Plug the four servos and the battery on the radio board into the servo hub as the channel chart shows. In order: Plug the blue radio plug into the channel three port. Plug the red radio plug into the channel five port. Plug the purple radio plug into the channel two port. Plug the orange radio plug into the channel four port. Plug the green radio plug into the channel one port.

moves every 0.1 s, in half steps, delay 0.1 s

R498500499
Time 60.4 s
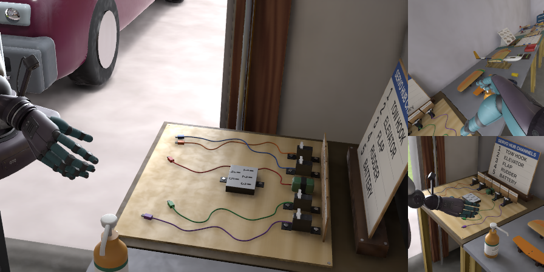C529 R450643493584552516524491403096t515488623i521606624m504606625r487607622l472604602e373551556

Rm500498500
Ri498500500m500481499r500489501l500498501
Ri496500500m500456485r500458494l502476507
Ri495500500m502445462r502437467l506446496
Rm502459456r503449447l507439468
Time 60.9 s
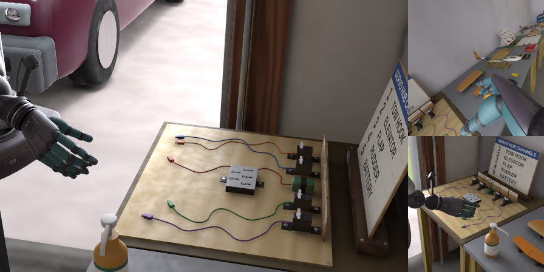C529 R450644493584552516524491403076t515488623i517605624m505552599r488550602l476562606e373551556

Ri498500500m502483469r502477457l505462455
Rm501496487l501489465
Rm500499494l500500486
Rt500501500i500499500m500500496r500501495l500501493
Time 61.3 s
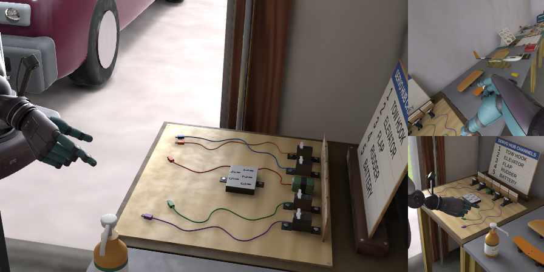C529 R450644493584552516524491403071t515488623i515605624m506544577r490539570l478538563e373551556

R505502498489496508500t500512501i500489501m500500497
R513504497471490523500t500514501i500488501
R521506497456484539500t500513499i500485495
R526508497448480548500t500511493i500486488
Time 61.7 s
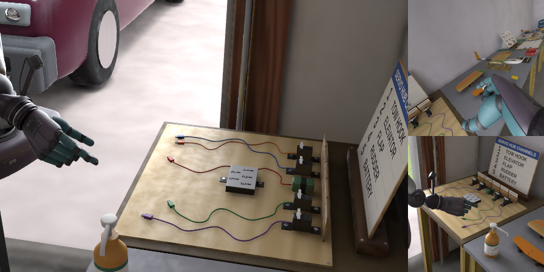C529 R451644493578561513529483406051t515502624i516591624m506544575r490540566l478539559e372552557

R528510507448476552500t500513485i500487483
R529510523451472554500t501511485i501490488
R531510546456466554500t501511489i501490494
R531510569458460553500t501510495i501490499
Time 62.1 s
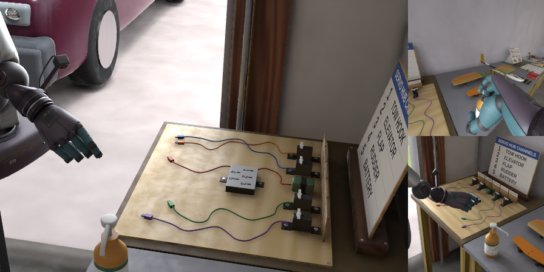C529 R456647496553585502552470420025t516518608i517573608m506544575r490540566l478539559e369553561

R527510580465458548500i501495500
R523508580473460540500t501509499i501495500
R519506574479464534500t500500499i500498499
R518506569483466530500t500504498i501491496m500500497r500500498l501500498
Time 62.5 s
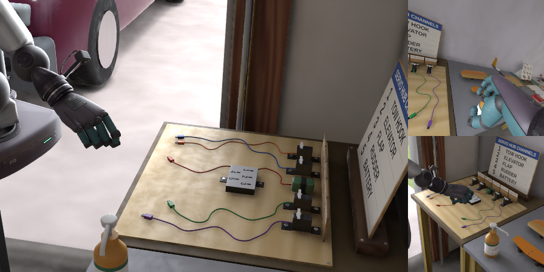C529 R459649508532595497574473438015t517525606i517567607m506544574r490540566l478539559e362554562

R518506569484466528500t500500501i500498500m500500499r501500500l501500500
R517508571488466525500t501502501m500500501r500500501
R517508575489466526500i500500501m500500502r500500501e487498440
R519508588490462529500t500507497i501492497m500500498r500500498l500500499
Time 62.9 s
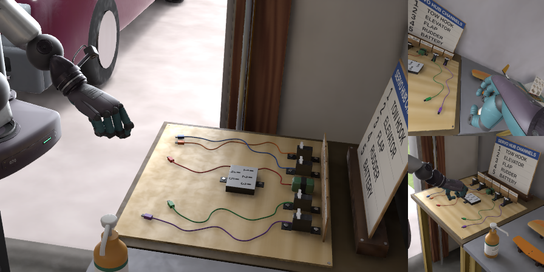C529 R461650519519598495587480454011t518528606i518564607m506543574r490540566l479539559e357554552

R523510612490454535500t500502499i500498500m500500499r500500499l500500501
R528512634490444538500t500500501i500503501m500500501l500500501
R529516650493438541500i499505502m500500502r500500501
R528518656497434543500
